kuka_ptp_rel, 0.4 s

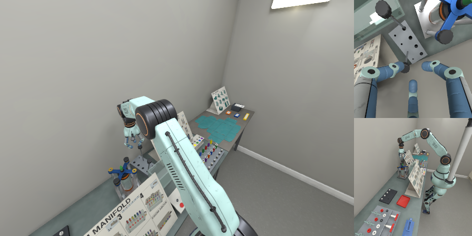R joints 9 41 68 1 66 -44, 607 -93 254, 0 0 -100, 82 57 0, 39, tips 0 -27 146, 24 14 147, -24 14 147. Torso joints 309. Base. Camera 29 143 804, 57 -63 -53, -74 -67 0

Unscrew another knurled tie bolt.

PTP_REL {A1 -2.87, A2 -2.61, A3 3.57, A4 -0.05, A5 -0.75, A6 18.14}
GRIP(39.1)
